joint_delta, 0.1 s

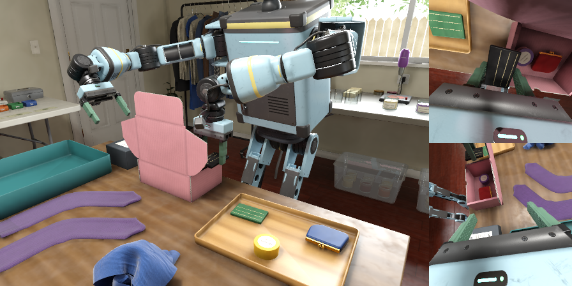R joints 92 40 -73 55 122 -85 -85, 591 -255 1015, -7 71 -70, 99 11 1, 110. L joints 107 23 -108 96 89 -72 78, 462 83 918, 0 -1 -100, 9 -100 1, 57. Torso joints 481. Base. Camera 1064 648 1277, -69 -64 -35, -68 74 -1

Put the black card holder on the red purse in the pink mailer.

R499500500500500500500500 L488414511429509496515490 B500500500
